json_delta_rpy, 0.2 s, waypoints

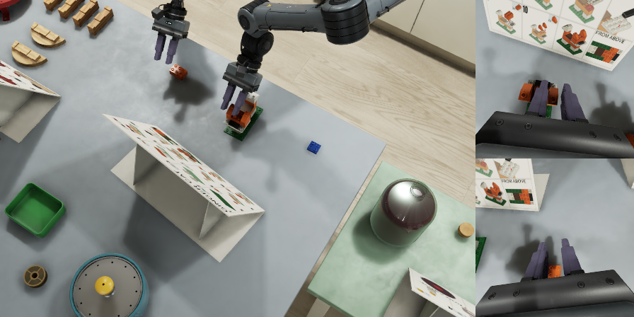R 472 -318 107, 70 12 -71, 17 -98 0, 26. L 508 -56 102, 69 2 -73, 2 -100 0, 26. Camera 1224 421 1484, -38 -24 -89, -54 84 0

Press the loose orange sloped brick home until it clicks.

{"right": {"position": {"x": 0.0, "y": 0.1, "z": -0.1}}, "left": {"position": {"x": 0.0, "y": 0.0, "z": 9.0}}}
